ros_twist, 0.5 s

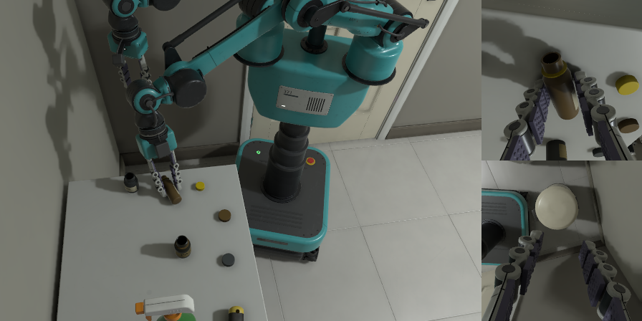R 322 -480 135, 0 0 -100, -16 -99 0, 43. L 558 -330 23, 29 24 -93, -65 76 0, 29. Camera 1112 -101 934, -59 -5 -80, -17 98 6

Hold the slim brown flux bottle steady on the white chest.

right_twist: {linear: {x: 0.000, y: 0.000, z: 0.000}, angular: {x: 0.00, y: 0.00, z: 0.00}}
right_gripper: {position: 0.043}
left_twist: {linear: {x: -0.001, y: 0.002, z: 0.000}, angular: {x: 0.01, y: 0.01, z: 0.00}}
left_gripper: {position: 0.000}
